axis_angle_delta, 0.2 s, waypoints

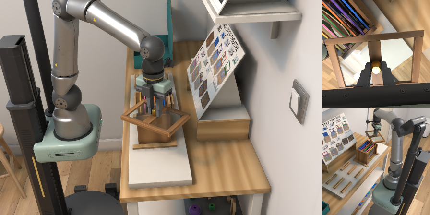R 386 -253 209, 0 -1 -100, 80 -60 0, 21. Camera 374 -1285 871, 3 85 -53, 100 -5 -3

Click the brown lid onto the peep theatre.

position: -0.3 7.1 -0.4; rotation: 0.02 0.00 -1.00 25.2; gripper: 0.0
